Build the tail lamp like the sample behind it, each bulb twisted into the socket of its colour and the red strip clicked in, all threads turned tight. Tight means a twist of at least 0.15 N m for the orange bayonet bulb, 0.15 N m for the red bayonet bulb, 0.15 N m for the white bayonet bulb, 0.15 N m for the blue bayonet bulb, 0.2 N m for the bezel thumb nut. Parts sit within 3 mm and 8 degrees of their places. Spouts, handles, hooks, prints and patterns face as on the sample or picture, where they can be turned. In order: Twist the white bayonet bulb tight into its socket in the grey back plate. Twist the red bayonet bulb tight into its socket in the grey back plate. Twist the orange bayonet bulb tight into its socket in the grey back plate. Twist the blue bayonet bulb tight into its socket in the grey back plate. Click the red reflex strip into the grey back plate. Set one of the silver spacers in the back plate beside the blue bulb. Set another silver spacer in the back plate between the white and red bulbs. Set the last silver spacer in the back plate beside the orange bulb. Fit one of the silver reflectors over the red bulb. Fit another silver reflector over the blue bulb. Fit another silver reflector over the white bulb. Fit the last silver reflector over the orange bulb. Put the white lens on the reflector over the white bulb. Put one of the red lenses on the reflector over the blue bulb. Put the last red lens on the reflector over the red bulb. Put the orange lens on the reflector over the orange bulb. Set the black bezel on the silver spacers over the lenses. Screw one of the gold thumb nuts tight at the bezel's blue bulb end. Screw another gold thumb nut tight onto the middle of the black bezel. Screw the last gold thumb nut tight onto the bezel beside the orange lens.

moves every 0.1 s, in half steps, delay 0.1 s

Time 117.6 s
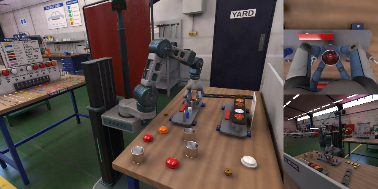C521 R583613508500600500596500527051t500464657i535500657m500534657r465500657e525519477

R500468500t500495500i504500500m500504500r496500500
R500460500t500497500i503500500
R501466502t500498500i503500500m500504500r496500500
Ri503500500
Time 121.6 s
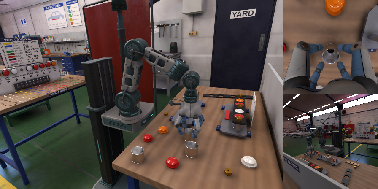C521 R554617426500600500596500527068t500456657i543500657m500543657r456500657e495516448

R500506500t500511500i488500500m500489500r511500500
Rr511500500
Rt500501500i496500499m500497499r503500499
R500500500t500504498i491500496m500492497r508500497
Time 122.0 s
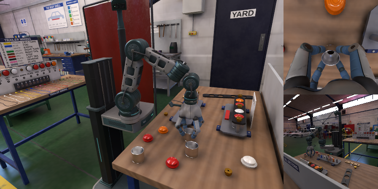C521 R554618426500600500596500527052t500465657i535500658m500536657r464500658e495516448

Rt500509497i484500494m500485495r515500495
Rt500511496i482500493m500483494r518500494
Ri483500494
Rt500509497
R500498500
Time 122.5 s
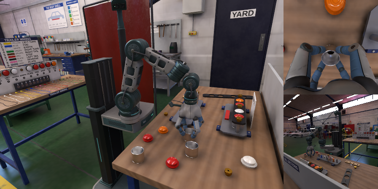C521 R554618426500600500596500527050t500466656i534500657m500535656r465500657e496516448

R501484502
R502466504
R503442512
R505424524
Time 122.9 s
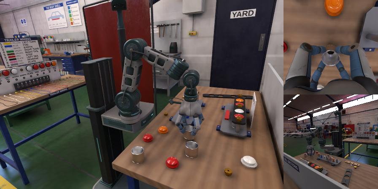C521 R554613427500600500596500527050t500466656i534500657m500535656r465500657e494516448

R510424550
R515434572
R518444587
R518450593
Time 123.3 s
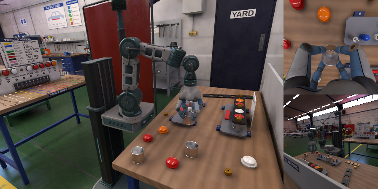C521 R556598439500600500596500527050t500466656i534500657m500535656r465500657e488514453

R519452595
R521454594
R519456595
R518464591
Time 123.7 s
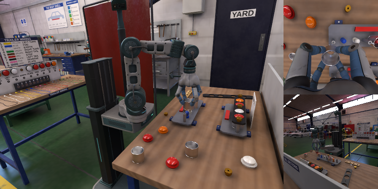C521 R560588458500600500596500527050t500466656i534500657m500535656r465500657e488513456

R516502574
R512542550
R505552526
R500540509
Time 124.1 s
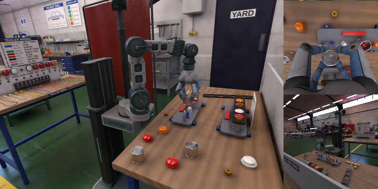C521 R563591472500600499596501527050t500466656i534500657m500535656r465500657e493513458

R500520500
hold
hold
R500500500
hold
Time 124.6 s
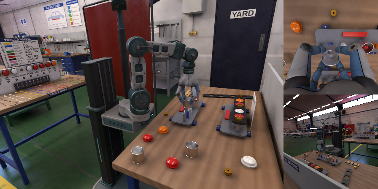C521 R563594473500600500596500527050t500466656i534500657m500535656r465500657e494513459

hold
R498512501
R496524502
R498532501
R500534500
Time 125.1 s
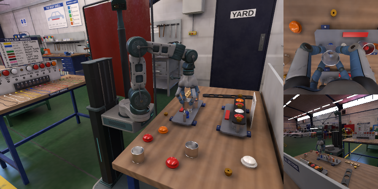C521 R563597473500600500596500527050t500466656i534500657m500535656r465500657e495514459

R500534500
R500534500
R499536498
R500536500
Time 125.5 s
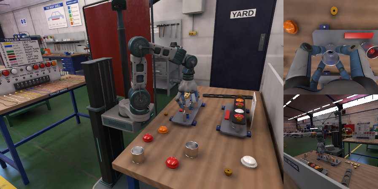C521 R563604473500600500596500527050t500466656i534500657m500535656r465500657e497514459

R498532501
R498526501
R500520500
R500512500
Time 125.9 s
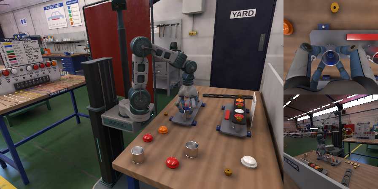C521 R563611473500600500596500527050t500466656i534500657m500535656r465500657e500514460

R500506500
hold
hold
R500500500t500504499i492500497m500492497r509500497
R500496500t500499500i499500500m500499500r499500500
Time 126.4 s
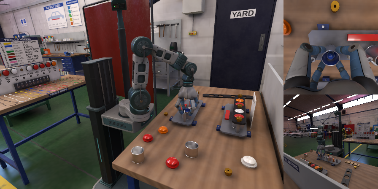C521 R563613473500600500596500527050t500466656i534500657m500535656r465500657e500514460

R500486500t500498500i502500500m500502500r498500500
R500474500t500496500i504500500m500504500r496500500
R500464500t500496500i504500500m500504500r496500500
R500462500t500498500r497500500
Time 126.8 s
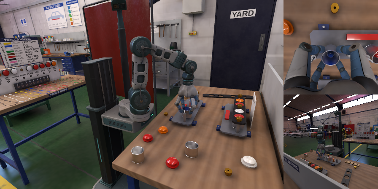C521 R563609473500600500596500527056t500462656i537500657m500538657r462500657e499514459

R500474500t500498500i504500500m500503500r497500500
Rt500498500
Rt500497501m500502501
Ri502500501m500502501r499500501
R499498498t500498501i502500501m500502501r498500501
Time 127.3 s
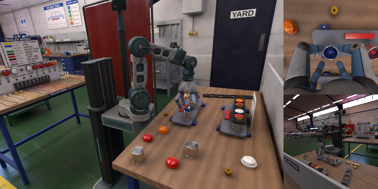C521 R563605473500600500596500527064t500458657i541500657m500541657r458500657e497514459

R495480494
R486460484t500499500i501500500m500501500r499500500
R462456460
R440468437
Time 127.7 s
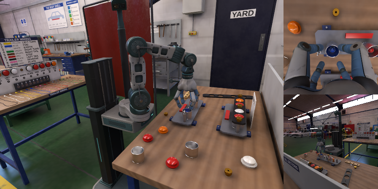C521 R561599471500600500596500527067t500457658i543500658m500543658r457500658e494513458

R430486424
R427500421
R427508421
R425508422e433502498
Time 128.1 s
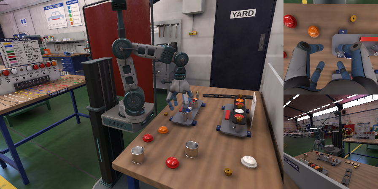C521 R546597455500600500596500527068t500457657i543500658m500543658r457500658e478514455

R427508421e439500502
R427508421
R427510421
R427510421
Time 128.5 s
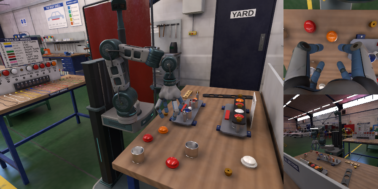C521 R530599438500600501596500527068t500457657i543500658m500543658r457500658e464514456

R427510421
R427508421
R427508421
R427508421
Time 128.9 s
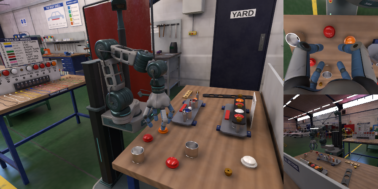C521 R514601421500600501596500527068t500457657i543500658m500543658r457500658e458514460

R427510421
R428510421
R433510425
R439510434
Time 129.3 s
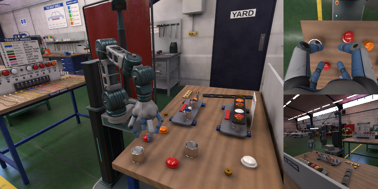C521 R499603405500600501596500527068t500457657i543500658m500543658r457500658e458514459

R452512449
R469512466
R488508483
hold
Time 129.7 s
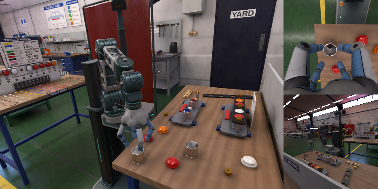C521 R490605395500600501596500527068t500457657i543500658m500543658r457500658e458514454

hold
hold
R498514501
R496530502
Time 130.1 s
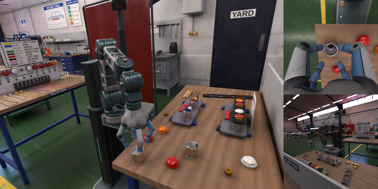C521 R490606395500600500596500527068t500457657i543500658m500543658r457500658e458514454

R498540501
R501542502
R501538502
R500530500
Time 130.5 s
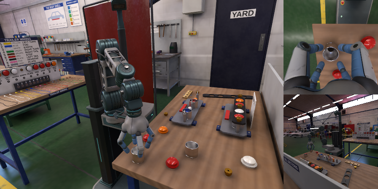C521 R489614395500600500596500527068t500457657i543500658m500543658r457500658e460514451

R500520500
R500512500t500506500i494500500m500494500r506500500
Rt500501500i498500500m500498500r502500500
R500502500t500505499i491500498m500491498r509500498
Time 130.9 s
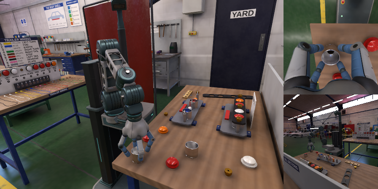C521 R489618395500600500596500527063t500459657i541500658m500541658r459500658e461514449

Rt500505500i495500500m500495500r505500500
Rt500504500m500495500
Rt500504501i497500501m500497501r503500501
Rt500501499i498500499m500498499r502500499
Rt500506498i491500497m500491497r509500497
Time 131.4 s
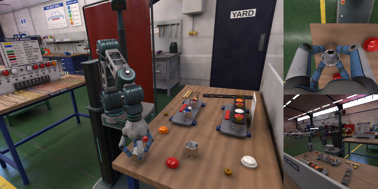C521 R489618395500600500596500527053t500464658i536500658m500536658r464500658e461514449

Rt500510496i484500494m500484494r516500494
R501498502t500511496i482500493m500482493r518500493
R509490509
R518478520
R536470541
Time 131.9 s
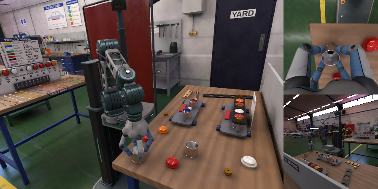C521 R490617396500600500596500527050t500465656i534500657m500534657r466500657e461514450

R552468560
R564468572e485498533
R569468578
R570468580
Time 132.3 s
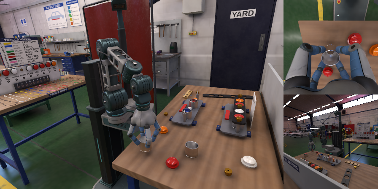C521 R500611407500600499596501527050t500465656i534500657m500534657r466500657e459514457

R572470581
R572470581
R572470581
R574470580
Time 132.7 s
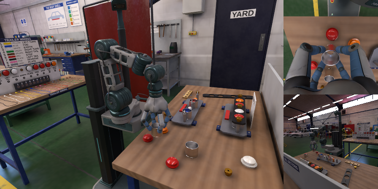C521 R515604424500600499596501527050t500465656i534500657m500534657r466500657e457514460

R574470580
R572470581
R572468581
R572470581
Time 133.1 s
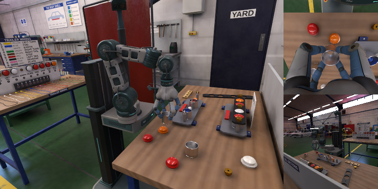C521 R530598441500600499596501527050t500465656i534500657m500534657r466500657e462515457

R572470581
R572470581
R572470581
R572470579
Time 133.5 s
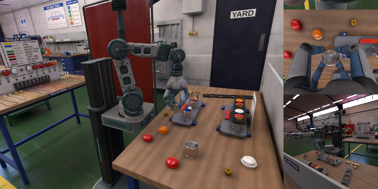C521 R545591458500600500596500527050t500465656i534500657m500534657r466500657e475514455

R572472579
R572478581
R572488579
R562516568
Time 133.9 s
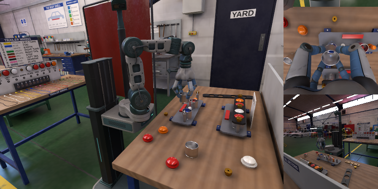C521 R561586476499600500596501527050t500465656i534500657m500534657r466500657e491514458

R546540552
R526546528
R509538511
R501522502
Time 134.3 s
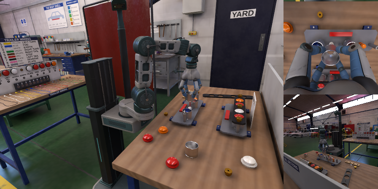C521 R571591487499600500596501527050t500465656i534500657m500534657r466500657e504514464

hold
hold
hold
R499512498
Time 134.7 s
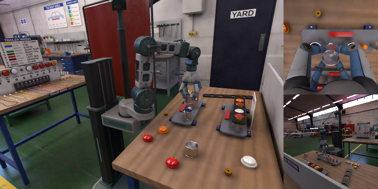C521 R571594487500600500596500527050t500465656i534500657m500534657r466500657e505514464

R502524499
R502532499
R500534500
R500534500
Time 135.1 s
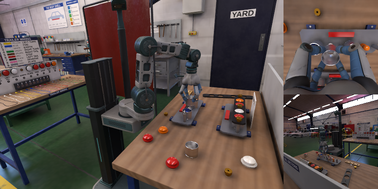C521 R571599487500600500596500527050t500465656i534500657m500534657r466500657e506514464

R500536500
R500536500
R500534500
R500532500
